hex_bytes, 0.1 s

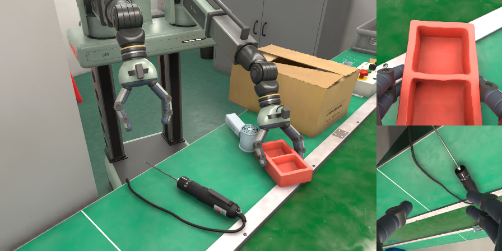R -105 393 645, 16 89 -44, 94 -1 33, 72, tips 0 -45 145, 12 44 147, -12 44 147. L 249 541 685, 16 78 -60, -97 3 -23, 85, tips 0 53 146, 12 -49 147, -12 -49 147. Camera 575, -1 53 85, 100 1 0

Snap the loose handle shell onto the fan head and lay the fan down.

8008008008008008006D280080080080080080080080080081C7FF7EE8008008006BE80080C806800800800800800800
